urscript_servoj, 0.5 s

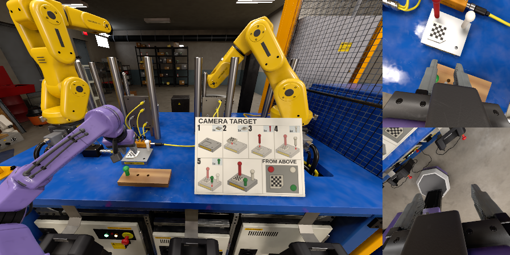R joints 170 30 35 77 22 -140 77, 430 -271 1196, 0 0 -100, 1 -100 0, 94. L joints 155 92 61 120 -50 -135 104, 427 463 1029, 42 27 -87, 54 -84 0, 34. Torso joints 606. Base. Camera 133 39 1353, 82 38 -44, 42 -91 0
servoj([2.9623, 0.5283, 0.6146, 1.3441, 0.3774, -2.4474, 1.3408]) # right
rq_move(0) # right
servoj([2.7067, 1.6136, 1.0563, 2.0917, -0.8811, -2.3531, 1.8202]) # left
rq_move(162) # left
set_torso([0.606])
set_base([0.000, 0.000, 0.0000])

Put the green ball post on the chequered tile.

servoj([2.9629, 0.5308, 0.6160, 1.3478, 0.3726, -2.4436, 1.3399]) # right
servoj([2.5897, 1.7397, 1.2673, 2.2657, -0.6532, -2.6173, 2.0847]) # left
set_base([0.000, 0.000, -0.0001])
